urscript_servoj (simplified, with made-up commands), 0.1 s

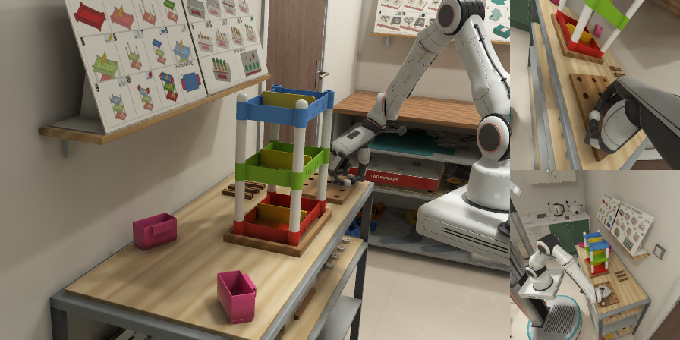R joints 21 33 111 39 60 -146, 562 -39 25, 1 4 -100, 38 92 5, 9, tips 24 45 154, 25 90 156, 9 62 104, -14 57 93, -30 56 84. Torso joints 520. Base. Camera -497 1471 667, 66 -68 -31, -71 -71 3
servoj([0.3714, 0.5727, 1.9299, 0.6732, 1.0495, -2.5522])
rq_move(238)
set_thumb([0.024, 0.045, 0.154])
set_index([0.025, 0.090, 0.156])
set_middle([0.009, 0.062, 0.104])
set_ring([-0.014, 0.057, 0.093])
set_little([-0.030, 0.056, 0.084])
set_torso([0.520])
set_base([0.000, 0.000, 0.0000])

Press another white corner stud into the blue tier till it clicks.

servoj([0.3718, 0.5741, 1.9306, 0.6745, 1.0495, -2.5547])
rq_move(255)
set_thumb([0.026, 0.064, 0.145])
set_index([0.028, 0.070, 0.146])
set_middle([0.009, 0.061, 0.100])
set_ring([-0.014, 0.057, 0.090])
set_little([-0.030, 0.057, 0.080])
set_base([0.000, 0.000, 0.0001])
